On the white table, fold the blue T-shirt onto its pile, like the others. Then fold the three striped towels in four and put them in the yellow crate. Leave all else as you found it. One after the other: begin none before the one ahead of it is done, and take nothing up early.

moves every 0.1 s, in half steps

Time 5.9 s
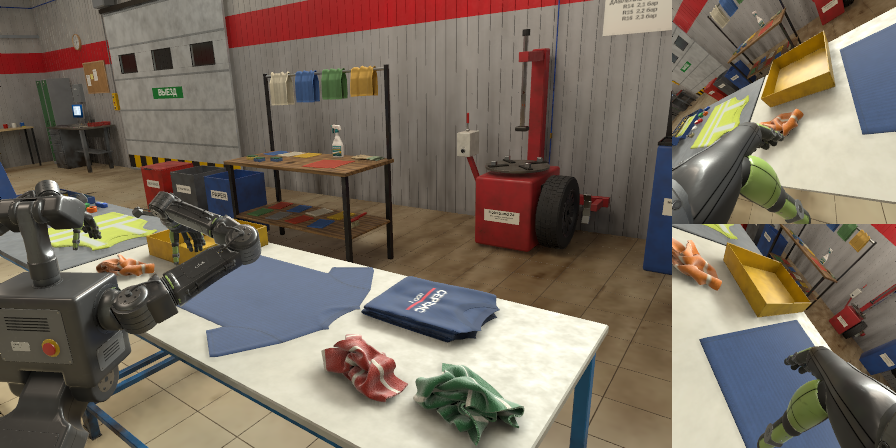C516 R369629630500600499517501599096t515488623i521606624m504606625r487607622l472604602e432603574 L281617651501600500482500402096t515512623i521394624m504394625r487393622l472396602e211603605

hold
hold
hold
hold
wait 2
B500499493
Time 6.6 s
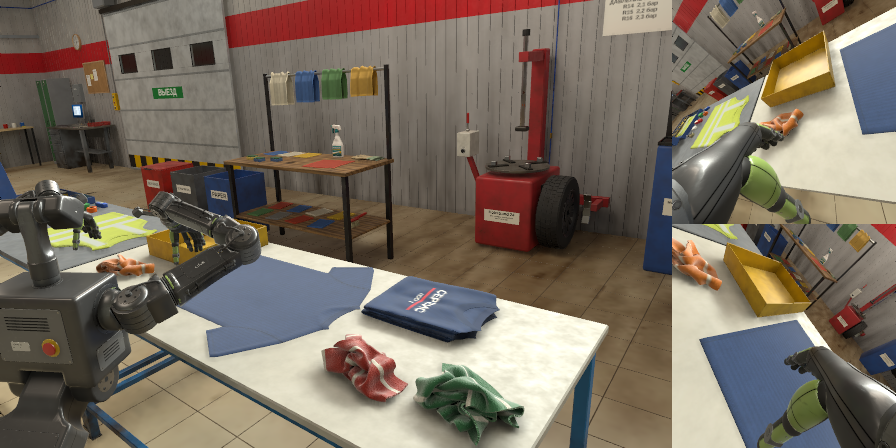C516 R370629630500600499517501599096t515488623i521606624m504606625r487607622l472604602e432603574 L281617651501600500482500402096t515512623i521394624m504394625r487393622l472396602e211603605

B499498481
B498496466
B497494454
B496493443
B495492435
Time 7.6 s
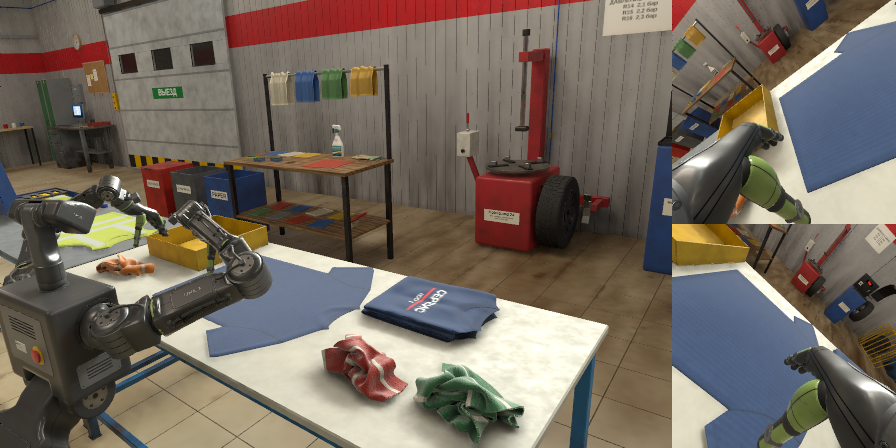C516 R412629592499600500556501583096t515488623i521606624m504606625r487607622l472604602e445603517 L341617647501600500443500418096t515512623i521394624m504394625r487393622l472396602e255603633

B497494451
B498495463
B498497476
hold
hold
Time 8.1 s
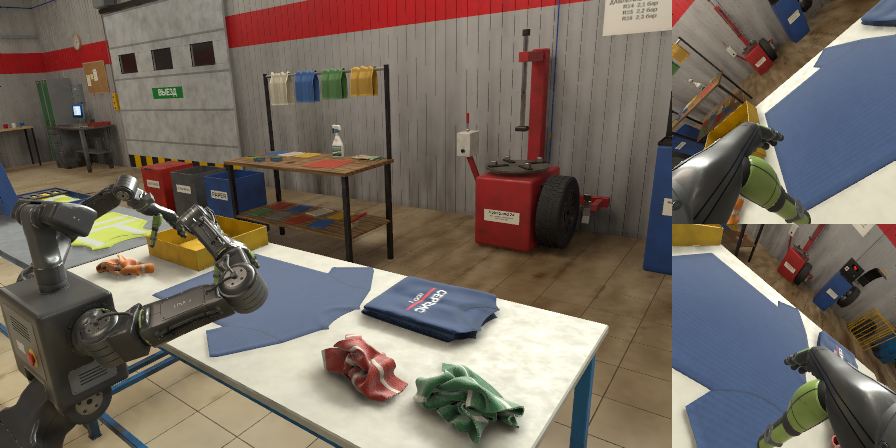C516 R420629580499600500564501577096t515488623i521606624m504606625r487607622l472604602e445603500 L354616643501600500435500424096t515512623i521394624m504394625r487393622l472396602e270603638

hold
hold
hold
hold
hold
hold
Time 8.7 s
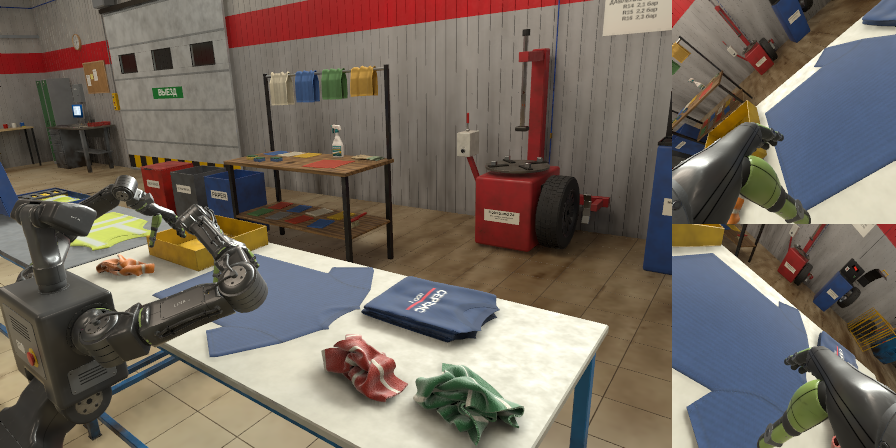C516 R419629581499600500564501577096t515488623i521606624m504606625r487607622l472604602e445603500 L354617643501600500435500424096t515512623i521394624m504394625r487393622l472396602e270603638

R499496498 L499494498
R499486498e500488500 L499486498e500488500
R499474498e500474500 L499474498e500474500
R499462498e500464500 L498462496e500464500
R498452496e500458500 L498452496e502458499
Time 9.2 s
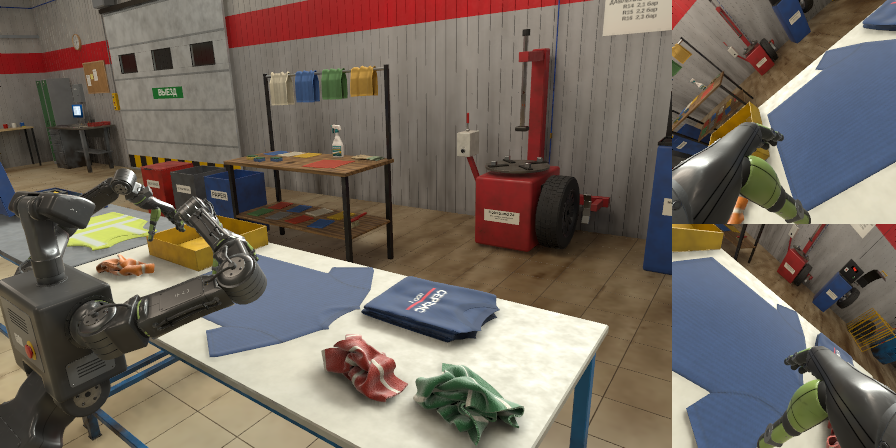C516 R419622581499600500564501577096t515488623i521606624m504606625r487607622l472604602e445598500 L354610643501600500435500424096t515512623i521394624m504394625r487393622l472396602e270598638

R498446496e498454501 L499446498e504454498
R499452498e499458503 L499452498e502458499
R499458498e501462502 L499458498e500462500
R499460498e500462500 L499460498e500462500
R499462498e500462500 L499460498e500462500
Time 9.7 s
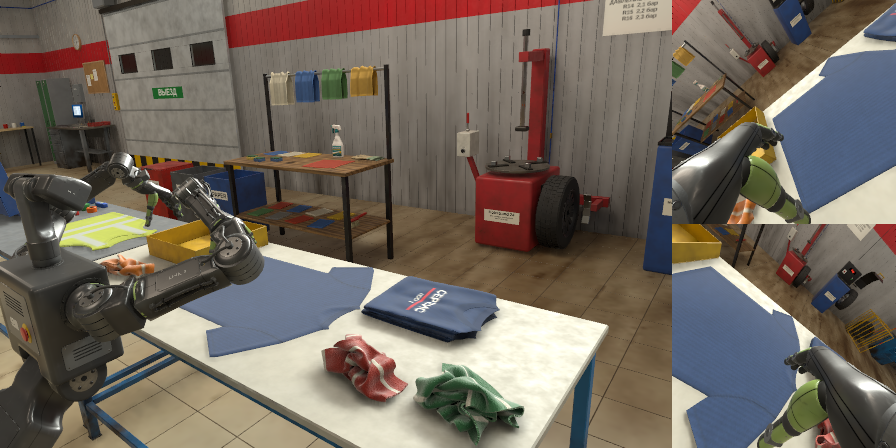C516 R419610581499600500564501577096t515488623i521606624m504606625r487607622l472604602e445587501 L354598643501600500435500424096t515512623i521394624m504394625r487393622l472396602e270586638

R499462498e500462500 L499460498e500462500
R499462498e500462500 L499462498e500462500
R499460498e500462500 L499462498e500462500
R499460498e500462500 L499460498e501464502
R499458498e500460500 L498458496e501460502
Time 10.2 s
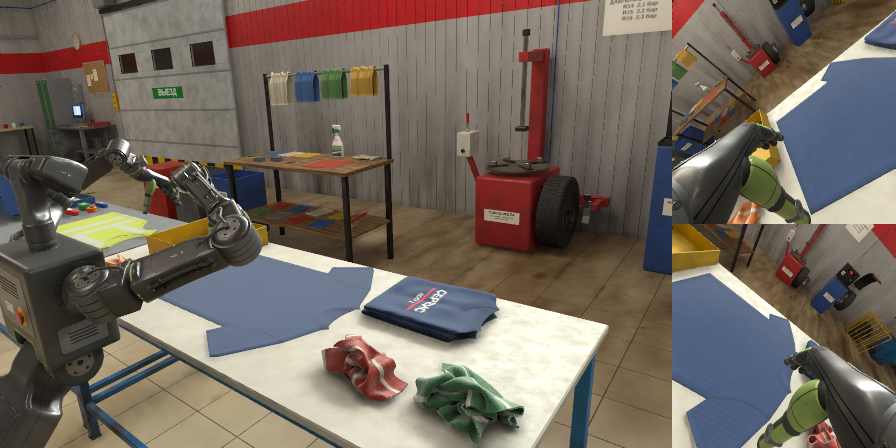C516 R419599581499600500564501577096t515488623i521606624m504606625r487607622l472604602e445576501 L354587643501600500435500424096t515512623i521394624m504394625r487393622l472396602e270575638

R499456498e500458500 L498456496e500458500
R498458496e500460500 L499458498e500460500
R498460496e500462500 L499460498e500462500
R499466498e502464499 L499466498e498464501
R499476498e502470499 L499474498e496470502
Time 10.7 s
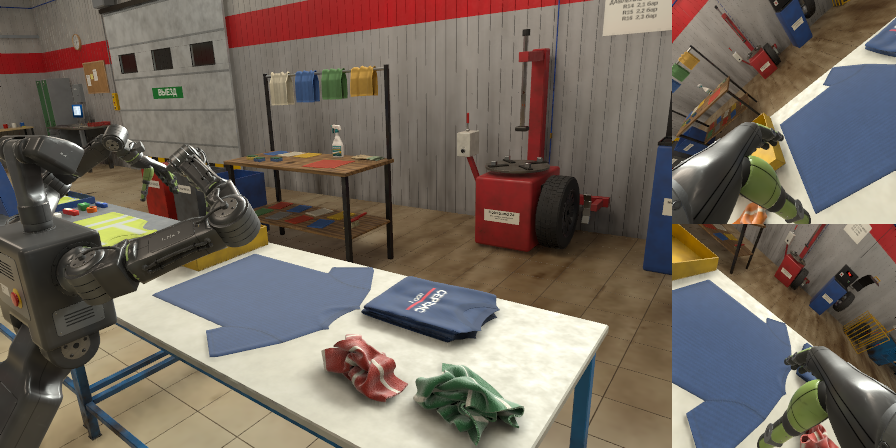C516 R419589581499600500564501577096t515488623i521606624m504606625r487607622l472604602e445565500 L354577643501600500435500424096t515512623i521394624m504394625r487393622l472396602e270565638

R499488498
hold
hold
L498494496
hold
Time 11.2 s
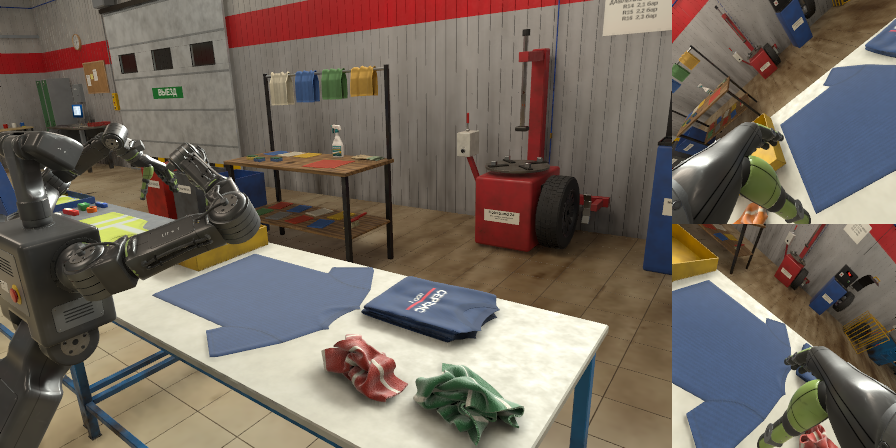C516 R419589581499600499564501577096t515488623i521606624m504606625r487607622l472604602e445563500 L354577643501600500435500424096t515512623i521394624m504394625r487393622l472396602e270563638

E498500
E484501
E456502
E422503
E393504
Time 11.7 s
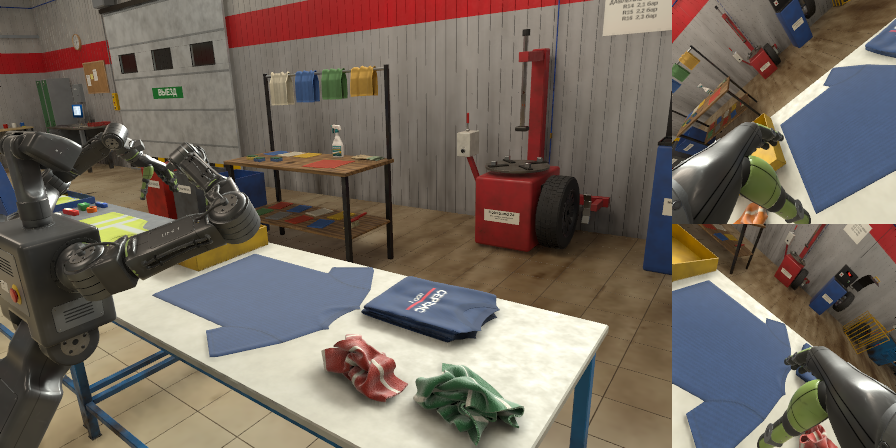C516 R419589581499600500564501577096t515488623i521606624m504606625r487607622l472604602e445563500 L354577643501600500435500424096t515512623i521394624m504394625r487393622l472396602e270563638

E377505
E379506
E399505
E433503
hold
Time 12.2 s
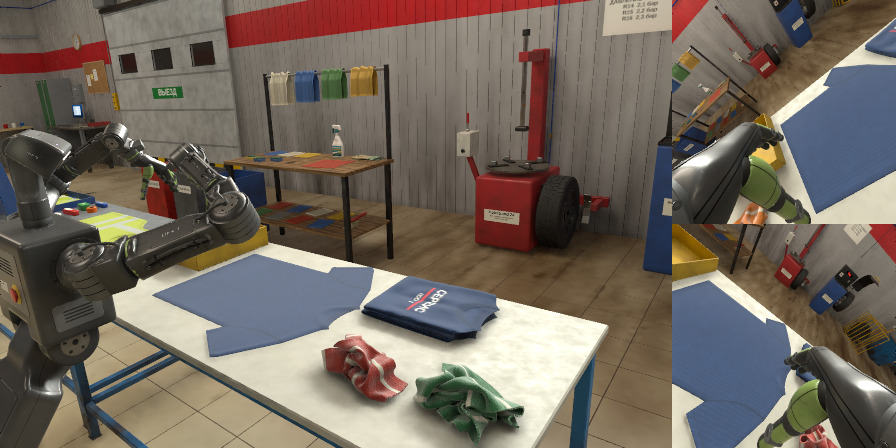C516 R419589581499600500564501577096t515488623i521606624m504606625r487607622l472604602e445563500 L354577643501600500435500424096t515512623i521394624m504394625r487393622l472396602e270563638

hold
hold
hold
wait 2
R495524492500494500500t500502501i500498501m500498500r500498500l500498501 L492528505t500498501i500502501m500502500r500502500l500502501
R489552483500490500500t500512501i500488501m500488500r500488500l500491505 L485560512t500489501i500512501m500512500r500512500l500509505
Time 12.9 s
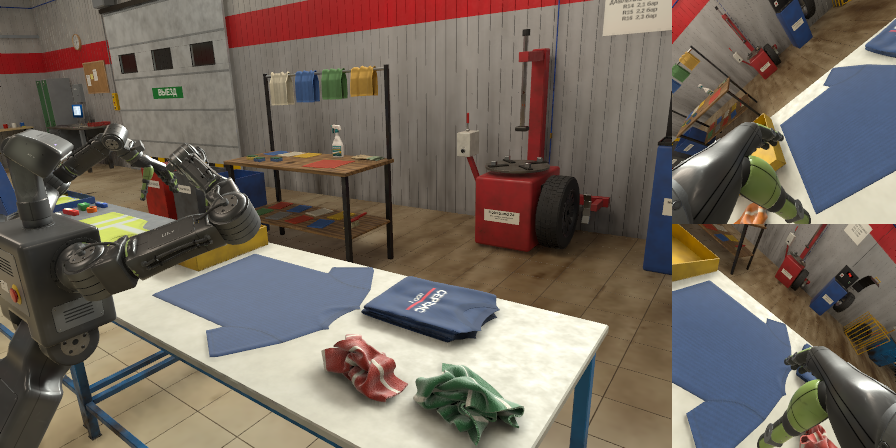C516 R419591580499600500563501578096t515488623i521605624m504606625r487606622l472604603e445565500 L353579644501600500435501424096t515512623i521395624m504394625r487394622l472396603e269564638

R488562481500488500500t500511501m500488500r500488500l500492504 L482572515m500512500r500512500l500508504
R488560481500488500500t500513500i500488500m500488500r500489500l501493503 L482570515t500487500i500512500m500512500r500512500l501507503
R490560481500488500500t500512500i500489500m500488500r500488500l501489503 L484570515t500488500i500511500m500512500r500512500l501511503
R490560481500488500500t500513500i500488500m500488500r500488500l500488502 L485568514t500487500i500512500m500512500r500512500l500512502
R490560481500488500500t500506500i500495500m500490500r500490500l499497500 L485568514t500493500i500505500m500510500r500510500l499503500e470526494
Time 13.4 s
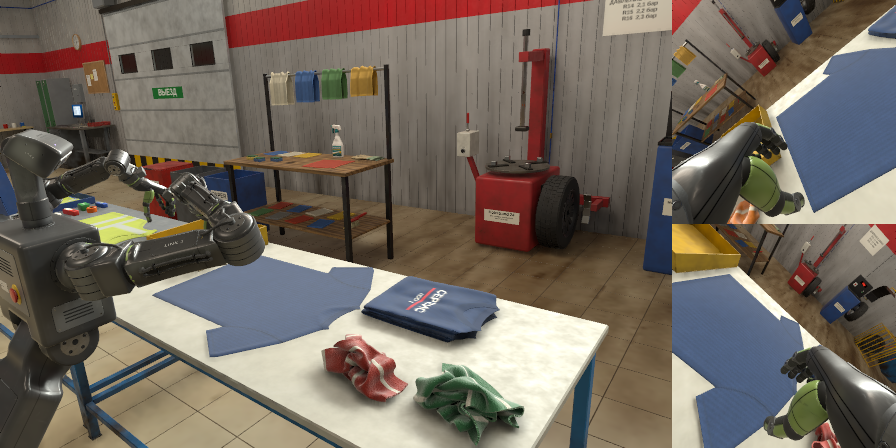C516 R416608576500600499554501584061t515509624i521584626m504585625r488585622l473585610e448574493 L349599649501600500435501424061t515491624i521416626m504415625r488415622l473415610e260575638

R490558481500488500500t500504500i500496500m500495500r500495500l499501499 L484570515t500495500i500504500m500505500r500505500l499499499
R490560481500488500500t500503500m500499500l500499499 L482570515t500497500m500501500l500501499
R490560481500488500500t501515498i500491499m500497499r500499500e501526473 L482568515t501485498i500509499m500503499r500501500
R487560483500488500500t500504500i500498500m500498500 L484568515t500495500i500503500m500502500
R489560483500488500500t500498500i500501500m500499500 L484568515500500500500t500502500i500499500m500501500
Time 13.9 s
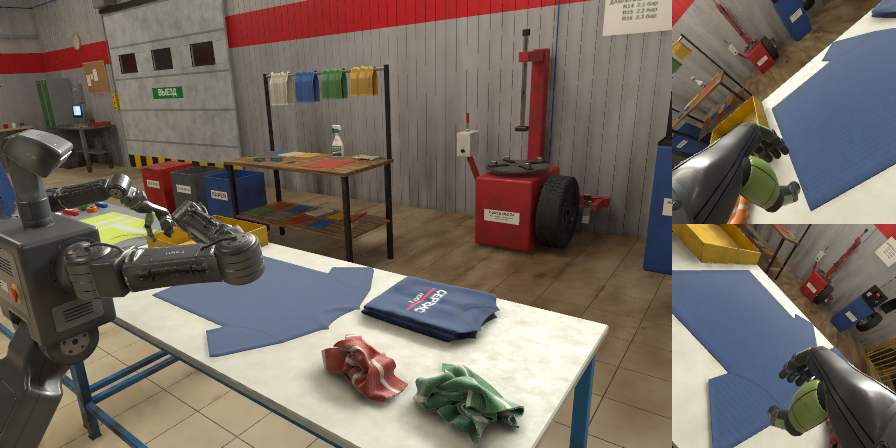C516 R413625571500600499543501590042t516521624i521576625m504579625r488580622l473582609e448582486 L345619654501600500435501424041t516479624i521424625m504421625r488420622l473418609e252582636

R490560481500488500500 L485570514t499507501
R490558481500488500500 L485568514m500499500
R490558481502488501500t500498500 L485568514
R490560481502488501500 L484568515500500500500
R490560481500488500500 L484568515
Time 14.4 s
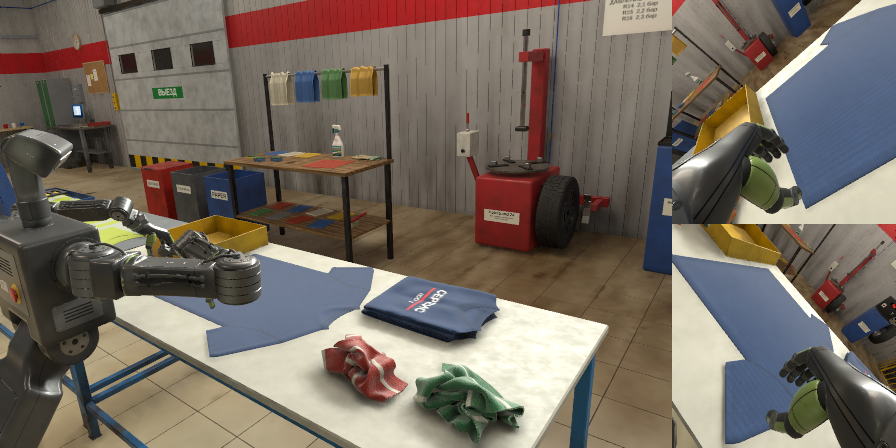C516 R410642567500600500533500595050t515515624i521579625m504579625r488580622l473582609e447591479 L341639658500600500435500424050t515486625i521421625m504421625r488420622l473418609e247588634

R490560481500488500500 L484568515
R490560481500488500500e495518483 L484568515e492510493
R490560481500488500500 L484568515e499512497
R489558483501488498500 L484566515e501516498
R491554484501488498500 L486564514e502512501
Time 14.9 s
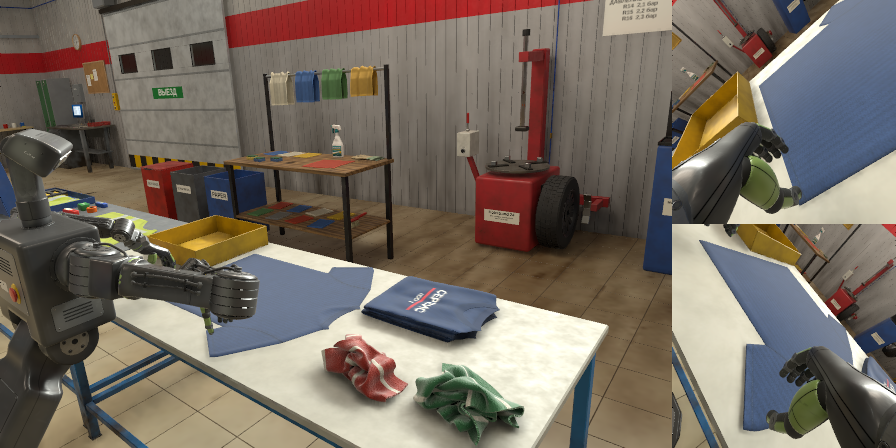C516 R407659562500600500521500598050t515514624i521579625m504579625r488580622l473582609e446597475 L336658663500600500435500424050t515486625i521421625m504421625r488420622l473418609e246592633

R494532487 L491538507e500508500
R498510493 L496510501500500500500
hold
hold
R498498499
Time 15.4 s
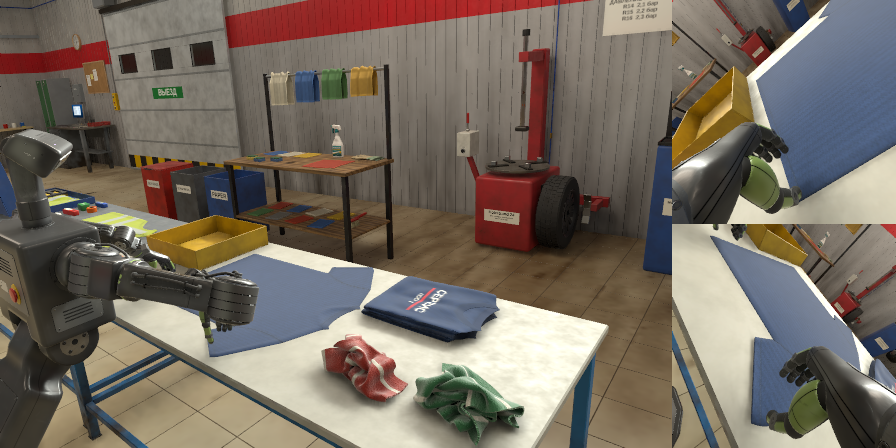C516 R407663561500600500518500598050t515514624i521579625m504579625r488580622l473582609e445599474 L335663665500600500435500424050t515486625i521421625m504421625r488420622l473418609e246594633

hold
L501496498
hold
hold
L499496497
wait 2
R499508497 L498506499
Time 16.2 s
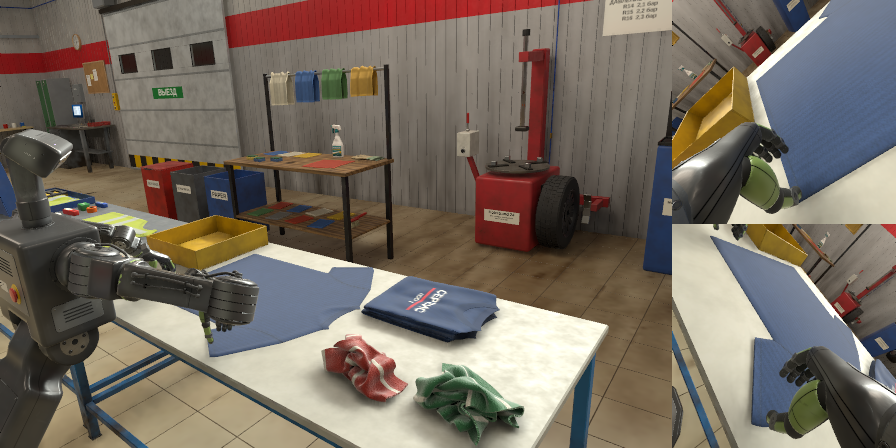C516 R407664561500600500518500598050t515514624i521579625m504579625r488580622l473582609e446599474 L335663665500600500435500424050t515486625i521421625m504421625r488420622l473418609e246593633

R499518497 L498516499
R499522496 L500520500
R499520496 L500518500
R499520497 L498518499
R497520497 L498518499
